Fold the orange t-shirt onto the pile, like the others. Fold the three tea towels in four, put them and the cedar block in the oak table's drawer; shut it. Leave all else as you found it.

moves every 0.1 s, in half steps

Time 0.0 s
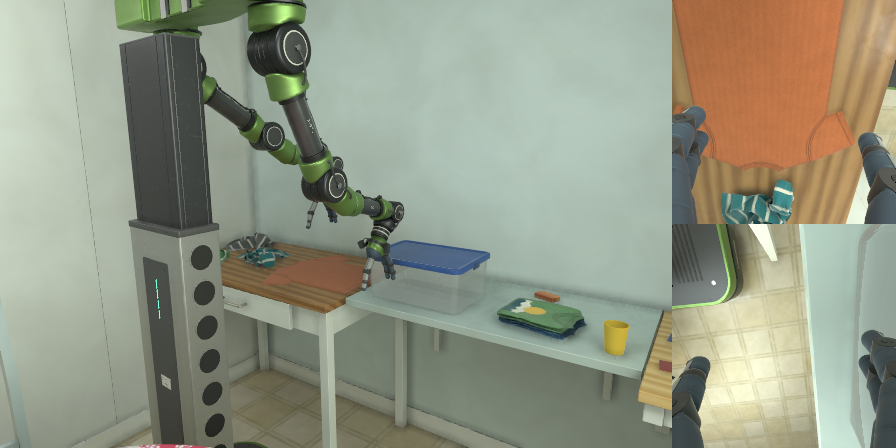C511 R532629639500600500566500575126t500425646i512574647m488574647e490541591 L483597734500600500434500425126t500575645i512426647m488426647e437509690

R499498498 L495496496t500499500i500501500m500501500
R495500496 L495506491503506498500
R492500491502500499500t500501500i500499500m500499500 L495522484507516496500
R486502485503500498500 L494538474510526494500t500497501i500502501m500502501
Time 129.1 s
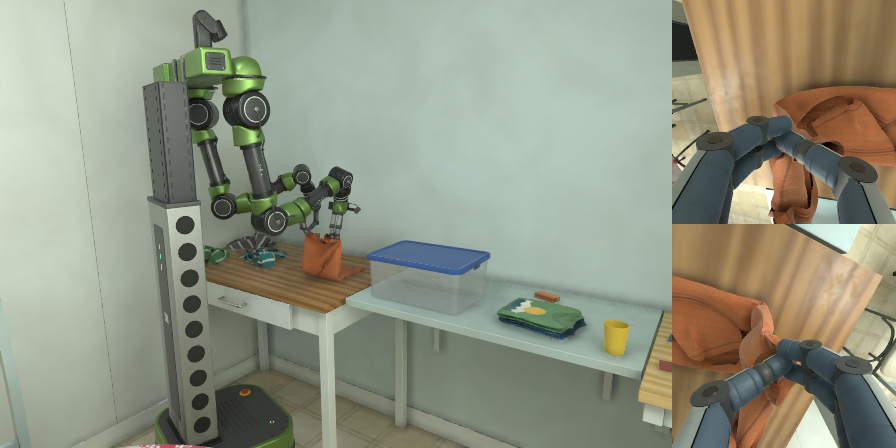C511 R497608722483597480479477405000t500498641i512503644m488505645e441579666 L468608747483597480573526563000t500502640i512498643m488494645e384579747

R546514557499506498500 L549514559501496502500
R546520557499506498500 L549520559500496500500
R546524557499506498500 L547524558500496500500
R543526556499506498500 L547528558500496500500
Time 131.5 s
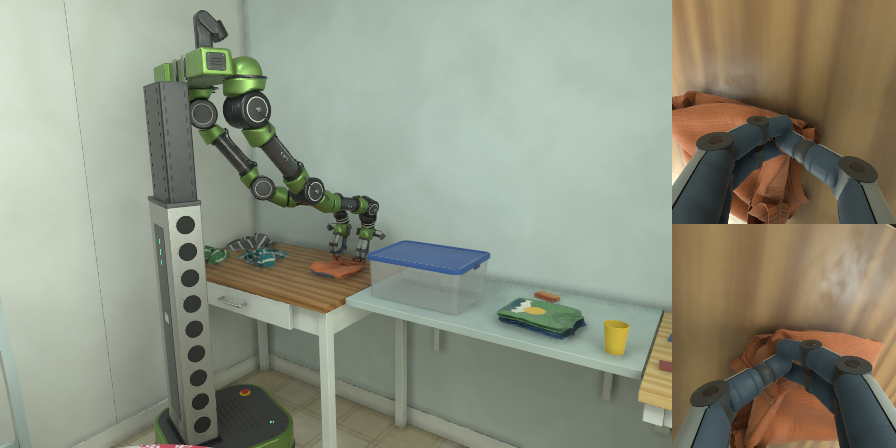C511 R524644756478594475467468411000t500498641i512503644m488505645e471558697 L498644782475593472561537570000t500502640i512498643m488494645e420563762

R497510499500500500500
hold
hold
hold
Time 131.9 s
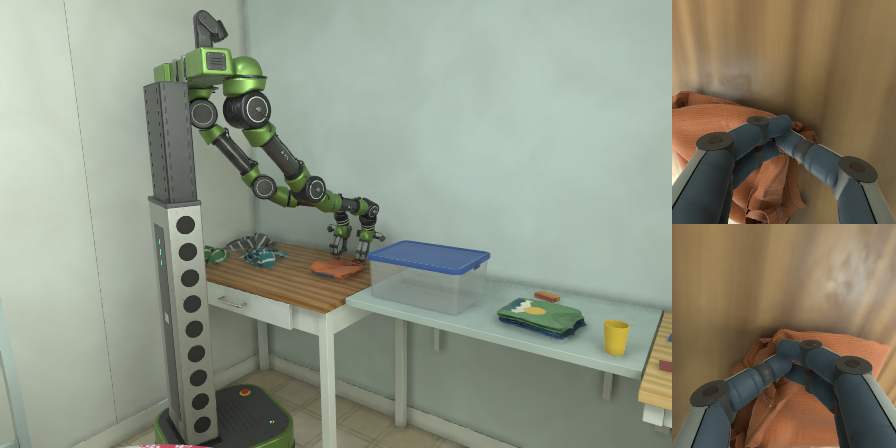C511 R524645756478594475468468411000t500498641i512503644m488505645e472557698 L498645782475593472561537570000t500502640i512498643m488494645e421562762

hold
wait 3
R497498499501500497500t500511494i500491495m500488494 L497498499502500496500t500490495i500508496m500513494
R497498499502500496500t500501500i500500499m500497498 Lt500500501i500499500m500504498
Rt500490504i500509502m500506501 L497500499504500495500t500511504i500490502m500494501
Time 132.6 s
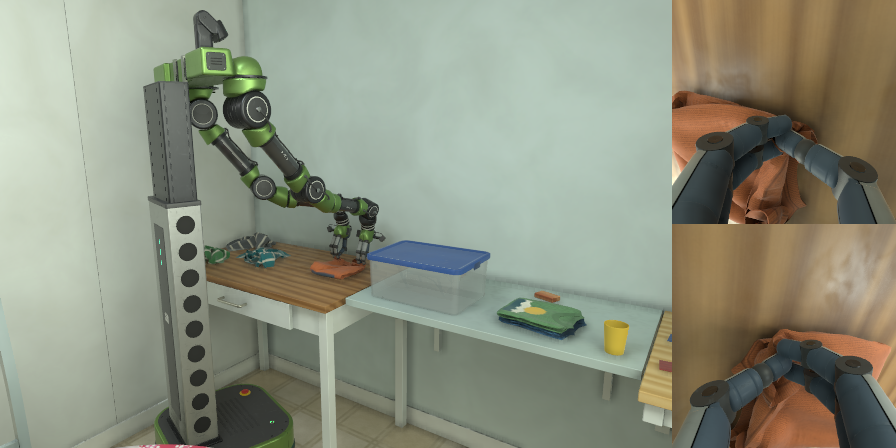C511 R524645756478594475467469411000t500498641i512503644m488505645e471558697 L498645782476593473562536570000t500502641i512497644m488494645e420563762

R500496500505500497500t500487505i500510503m500508502 L498500501505500497500t500513505i500490503m500492502
R500496500505500497500t500486504i500509502m500509502 L498500501505500497500t500515505i500491503m500492502
R500498500505500497500t500492502i500506501 L501498502504500495500i500494502m500493501
R499498503504500495500t500496500i500505500m500505500 L501498502504500495500t500505500i500495500
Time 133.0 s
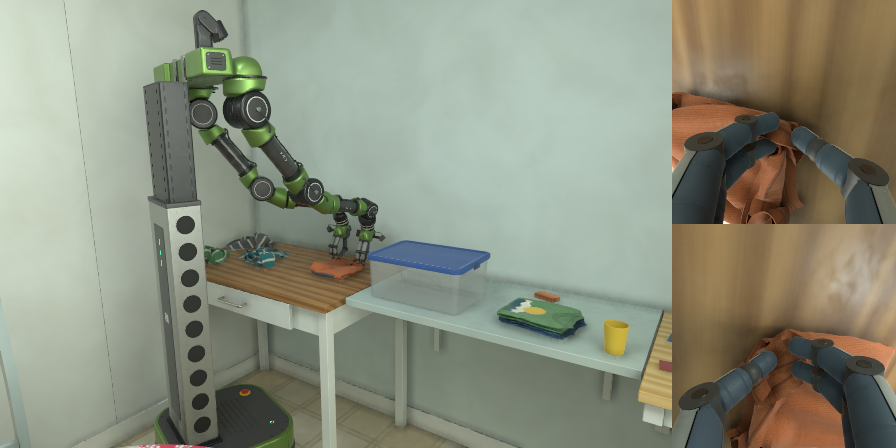C511 R525645756480595478467472410012t500484646i512513646m488514647e470560696 L498646783478594475562533571013t500516646i512487647m488486647e419564761

Rt500498500 L499498503504500495500i500496500
R500498504504500495500 L500500504506500494500
R500498507508502493500 L500500507509502492500
R499500510511502491500 L501500509512502488500
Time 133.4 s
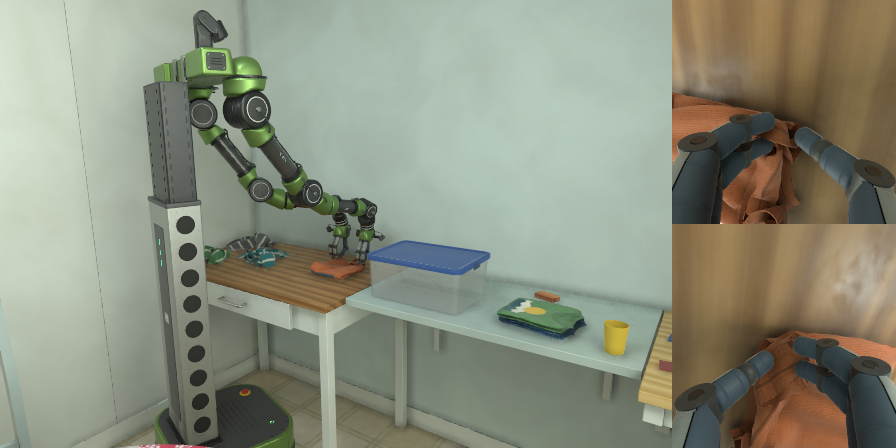C511 R525645757482596480466475409017t500482646i512516646m488516646e469561695 L499646784481596478563529572018t500518645i512483647m488484647e417565760

R498500515513504487500 L501500513515504486500
R499500522515504486500 L500500516517504485500
R499500526514504485500 L501500521517504485500
R501502529515504486500 L502500522517504485500
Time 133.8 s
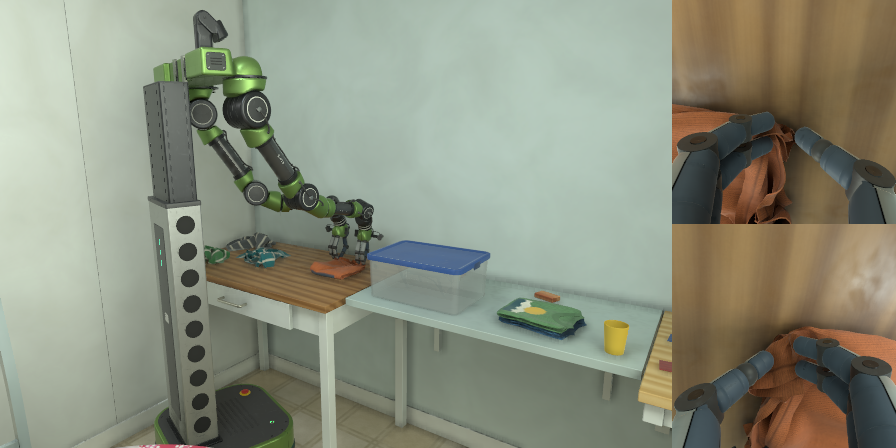C511 R525646760488598487463483409017t500482646i512517646m488517646e465564693 L499646786487598486566519572018t500518645i512483647m488483647e412568759

R505500532513504487500 L506498526513504487500
R509500534513502490500 L509498530512504488500
R513498537511502491500 L513498534510504489500
R515498540509502492500 L513498534510504489500
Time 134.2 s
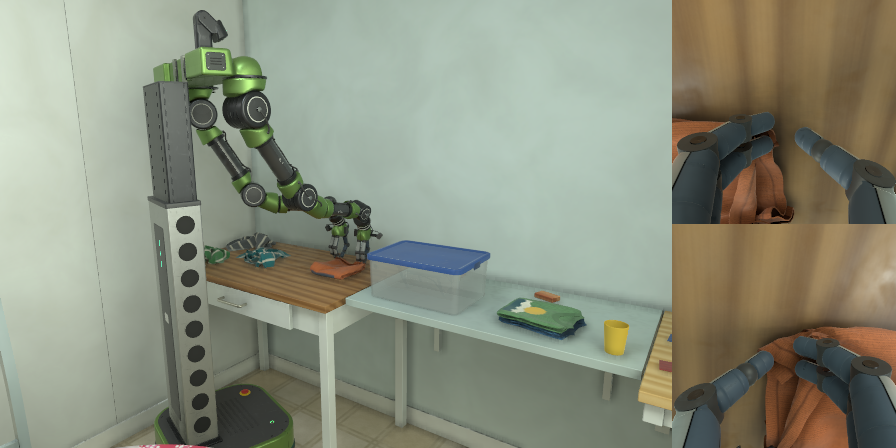C511 R527646767495600495460493408017t500482646i512517646m488517646e465564694 L501646791495600494569508572018t500518645i512483647m488483647e410569759

R514496536508502490500 L511496531509504492500
R512496528508502490500 L505494527509504492500
R506490515 L496486521
R504480507 L490478515
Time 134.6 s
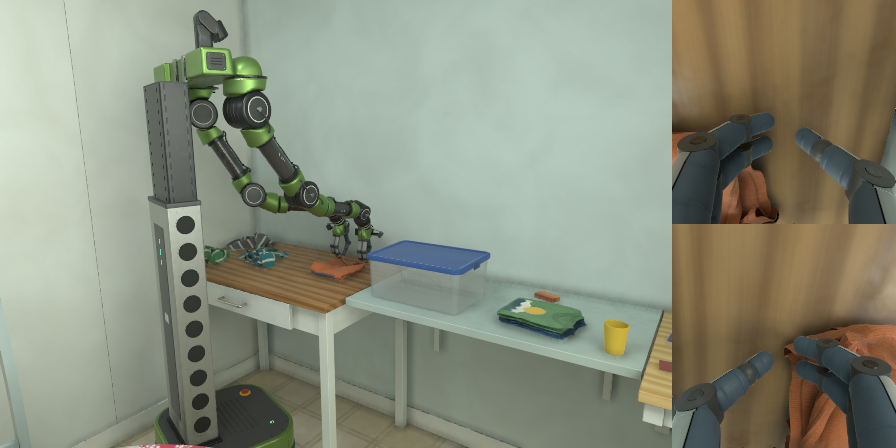C511 R529646772500600499459499409017t500482646i512517646m488517646e466562696 L502646796499600499571501570018t500518645i512483647m488483647e409570760

R503464501 L487462513
R503450498 L484448512
R504438495 L482434513
R503434493 L481430511
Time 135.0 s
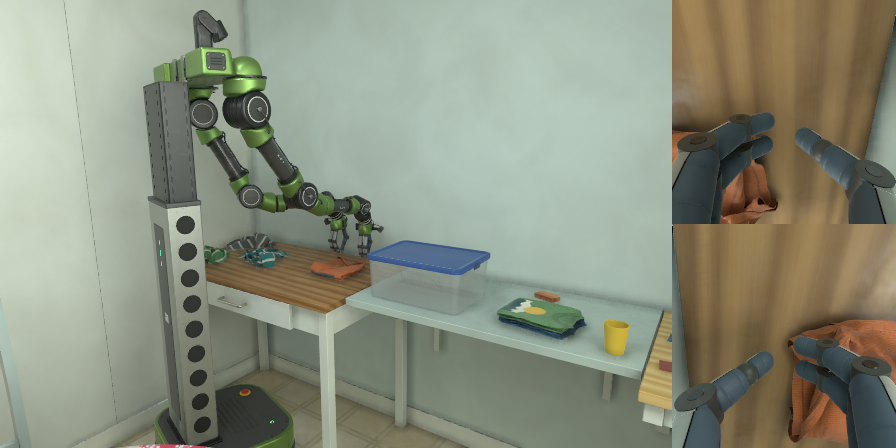C511 R530639772500600500459500409017t500482646i512517646m488517646e465563695 L500638799500600500571500570018t500518645i512483647m488483647e406571759

R501448495 L486446508
hold
hold
hold
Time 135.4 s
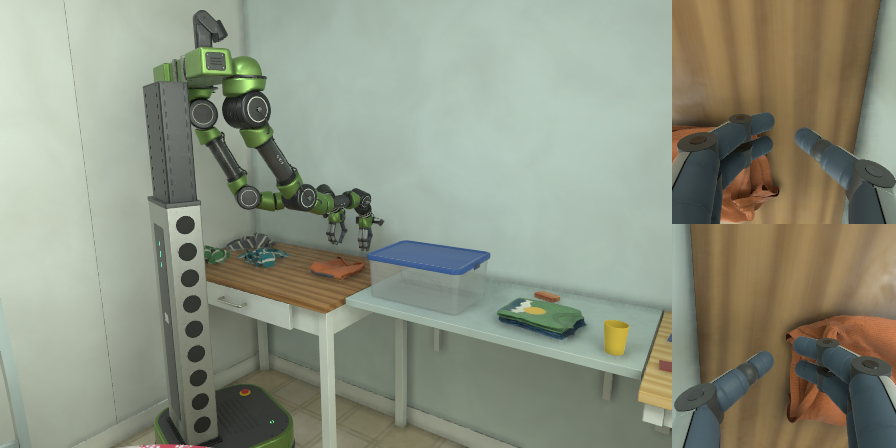C511 R531633772500600500459500409017t500482646i512517646m488517646e464564693 L499632800500600500571500570018t500518645i512483647m488483647e404572759

hold
R474498464502500499500t500499500i500501500m500501500 L473498463498498492500i500499500m500499500
R449498430504500500500t500498500i500502500m500502500 L449498426494496485500t500501500m500498500
R427500401506500499500 L427498397490494480500
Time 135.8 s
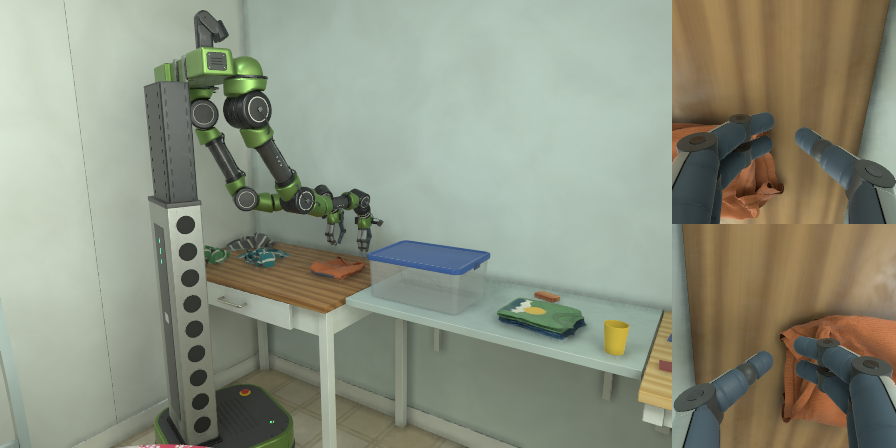C511 R528633768500600500459500409019t500481646i512517646m488517646e460568689 L496632796503600498570499571019t500518645i512483647m488483647e399575757

R421496396507500496500 L422494388489494478500t500502500i500498500
R423498399505500497500 L424496392489494481500t500501500
R429500405505500497500t500499500i500501500m500501500 L429500398489494481500t500501500m500499500
R436502412504500500500 L435502406486494480500
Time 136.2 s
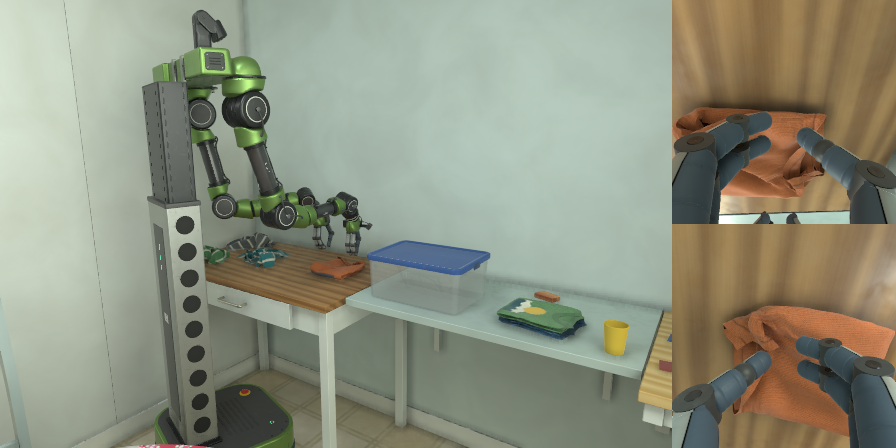C511 R515632751503600504459505409021t500480646i512519646m488519646e445578672 L484631778515599493567495574022t500520645i512481647m488481647e380580750

R439502418504500500500t500498500i500502500m500502500 L438502411488494479500t500501500i500499500m500498500
R442502423504500500500t500499500 L441500417488492479500t500501500
R445500428505500497500t500499500 L446500421488494479500t500502500i500498500
R449500435505500497500 L452500428488494479500i500499500
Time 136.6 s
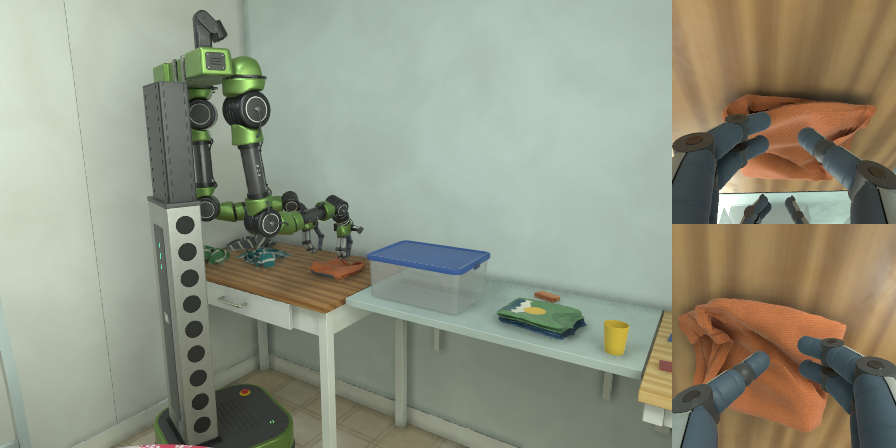C511 R506633738503600507459508409024t500479646i512520646m488520646e433581660 L475631763527596487564492577024t500521645i512480647m488480647e363581746

R456502442505500497500t500499500i500501500m500501500 L459500439488494479500i500498500m500499500
R463502454505500497500 L466500448488494479500i500499500
R472502461505500497500t500498500i500501500m500501500 L474500457488494479500t500501500i500499500m500498500
R479502473506500499500i500501500m500501500 L482500466488494479500
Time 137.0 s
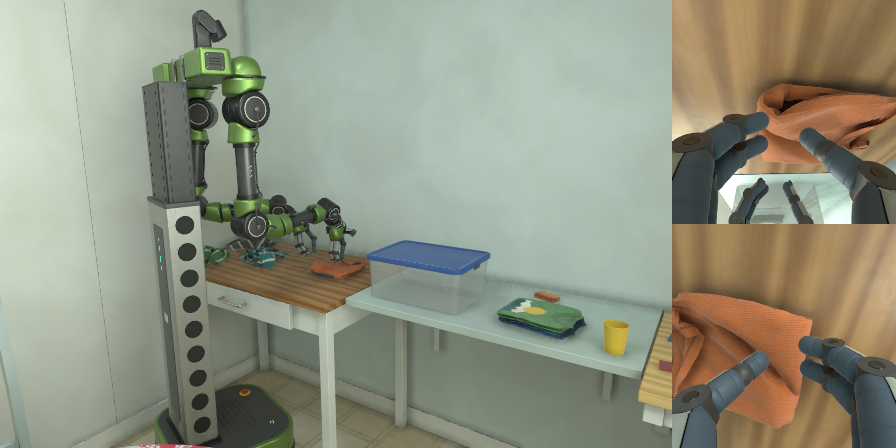C511 R500633730505599511459512409026t500478646i512521646m488521646e424581652 L469631754538591482560490579026t500522645i512479647m488479647e351580746

R485504479 L489502474489494481500
R491508489503500498500 L494506482492496486500
R494514494502500499500 L502512487
R497524499 L505524492
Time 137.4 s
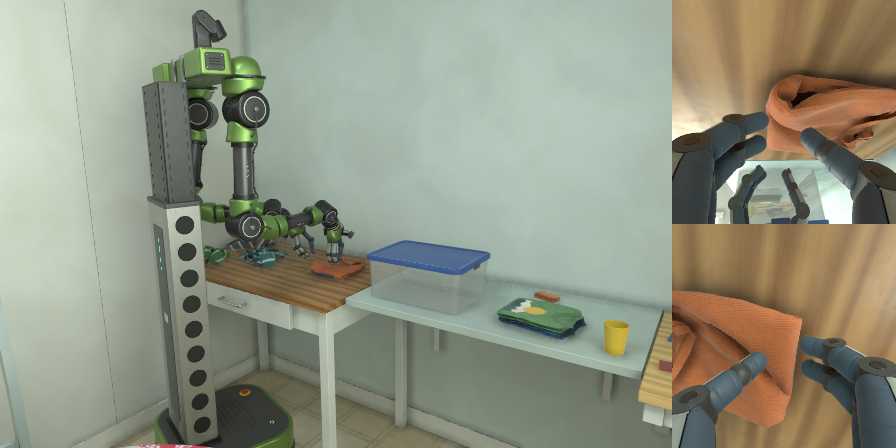C511 R498634728506599513459514410028t500477646i512522646m488522646e421581649 L468632750546586479557490582028t500523645i512478647m488478647e346579746

R499534498 L506534494
R499540498 L506542494
R499544498 L503548493
R497546499 L503548493
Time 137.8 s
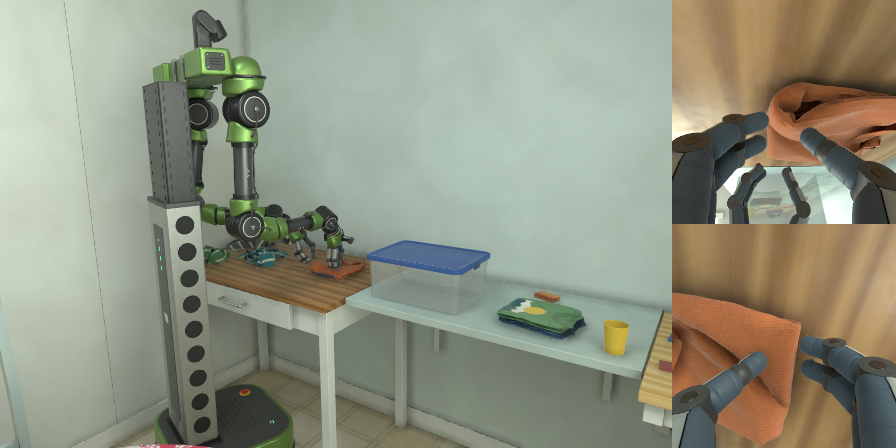C511 R498641728506599513459514410028t500477646i512522646m488522646e421581650 L469639750546586479557490582028t500523645i512478647m488478647e348579746

R497544499 L503548493
R499538498 L502540496
R499530498 L502534496
R500522500 L501524497
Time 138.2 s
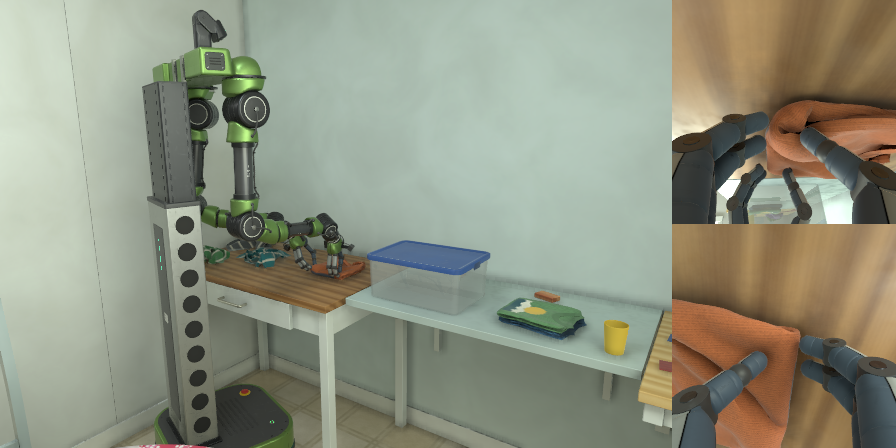C511 R498647728506599513459514410028t500477646i512522646m488522646e422581650 L470646749546586479557490582028t500523645i512478647m488478647e350580747

R498514501 L501516497
R497510499 L501512497
R497508499 L499510498
R499508498 L499508498
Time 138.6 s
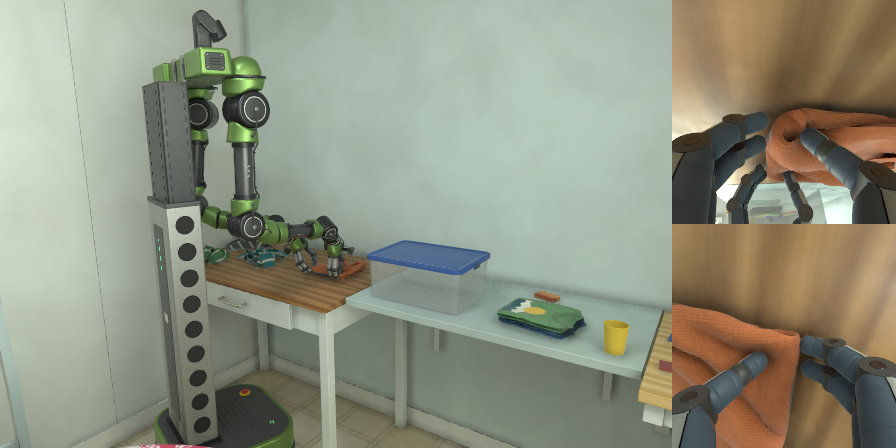C511 R498650728506599513459514410028t500477646i512522646m488522646e422581650 L470649749546586479557490582028t500523645i512478647m488478647e351580747

L499506498
R499506498 L499506498
R497506499 L499506498
hold
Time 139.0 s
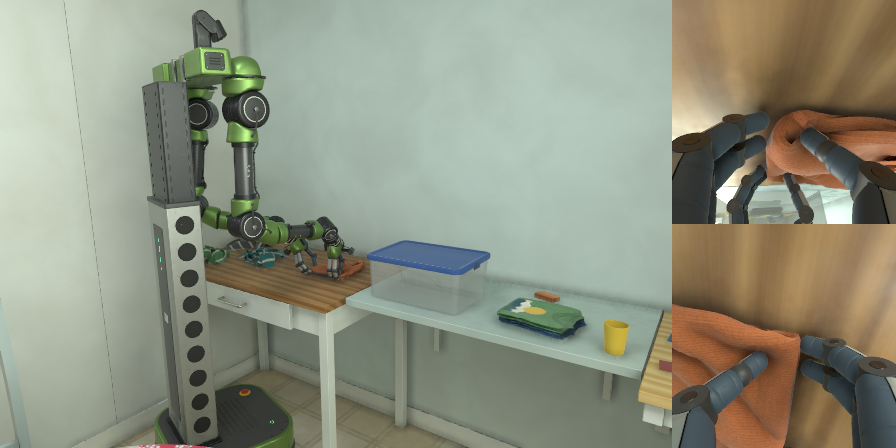C511 R498650728506599513459514410028t500477645i512522646m488522646e422581651 L470650748546586479557490582028t500523645i512479647m488478647e351580747

R497506499 Li500499500
L500504500
hold
Li500498501
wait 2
Rt500500501m500499500 Lm500502499
R500504500t500505498i500496499m500496499 L502504499t500497499i500501500m500504499
R499504503t500517494i500487496m500487496 L504502500t500489496i500507498m500510497
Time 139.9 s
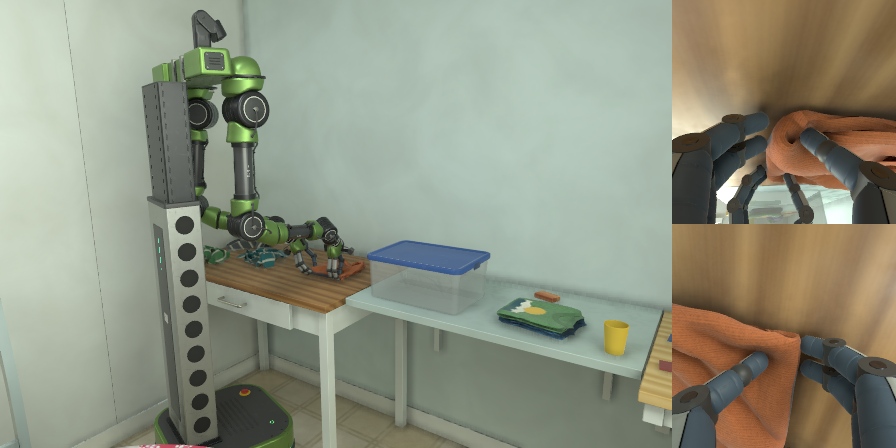C511 R498650728506599513459515410026t500478645i512521646m488521646e422581651 L470650748546586478557490582027t500523645i512479646m488479646e352580747

R500504504t500528487i500478492m500478492 L507502500t500480492i500514496m500515495
R500504504t500527486i500478491m500479491 L508502502t500473487i500522492m500522491
R500502504t500520490i500483493m500483493 L507500503t500482492i500515495m500515495
R500500504 L503498505t500493498i500507498m500508498
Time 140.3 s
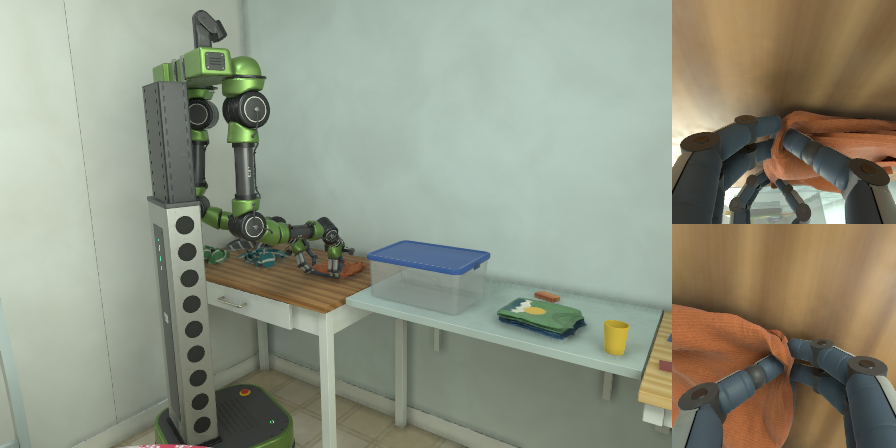C511 R498651729506599513459514410001t500492640i512510643m488510643e423581651 L472650749546586479557490582000t500507640i512490643m488490643e353580747

Lt500498501i500503500m500504500
Ri500484493m500483493 Lt500497500i500504500
L500500500t500496499m500505498
Ri500483493 Lt500495499i500505499m500506498
Rt500519490 Li500505498m500507498
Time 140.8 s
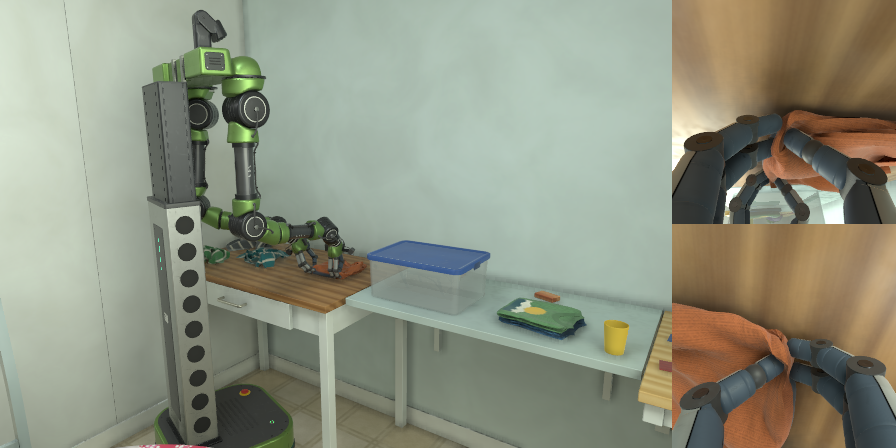C511 R499651729506599513459514410001t500492641i512510644m488510644e423581651 L472650749546586479557490582001t500508642i512490645m488490645e353580747

Lt500494498i500506498
Ri500483492m500482492 Lm500508498
Lt500493498i500507498
Ri500482492 Lm500508497
hold
Rt500520489 Lt500492497i500508497m500509497
hold
R500502500
Lt500491496
R500496500 L500494500498500501500
R500486500498502501500 L501484502495500503500
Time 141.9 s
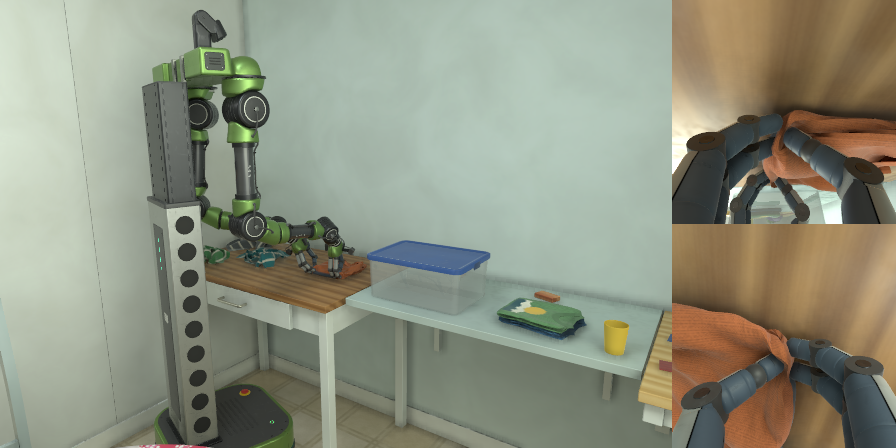C511 R499650729506599513459514410000t500492641i512510644m488510644e424581652 L472650749546586478557490582000t500508643i512490645m488490646e353580747

R503474501496504500500 L503474501491502505500m500510496
R505466504494504501500m500481491 L504466502492502507500
R506460506494504501500 L504462502491504508500
R507456508495504503500 L505458504491504508500
